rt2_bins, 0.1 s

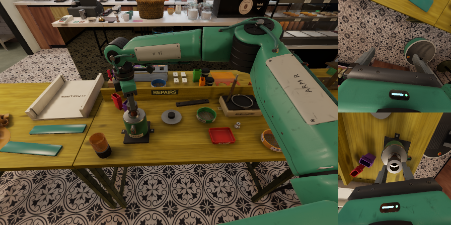R 612 63 187, 0 1 -100, -97 -24 0, 43. L 379 570 274, 0 0 -100, 0 -100 0, 110. Base. Head -10 44. Camera 135 -11 576, 71 -13 -70, -17 -99 0

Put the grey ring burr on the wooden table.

0 123 122 131 128 128 120 178 128 128 128 128 128 128 0 128 128 128 128 128
